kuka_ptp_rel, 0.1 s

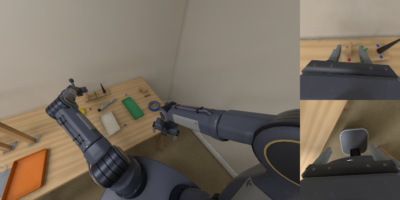R joints -55 33 -8 111 -11 51 56, 305 50 192, 0 0 -100, 0 -100 0, 110. L joints 70 55 18 41 3 21 -35, 450 868 127, 57 52 -64, 68 -74 1, 51. Torso joints 542. Base. Camera 46 34 755, 63 25 -74, 38 -93 0

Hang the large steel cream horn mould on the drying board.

L: PTP_REL {A1 1.38, A2 -3.66, A3 0.74, A4 4.74, A5 0.43, A6 -0.94, A7 -0.17}
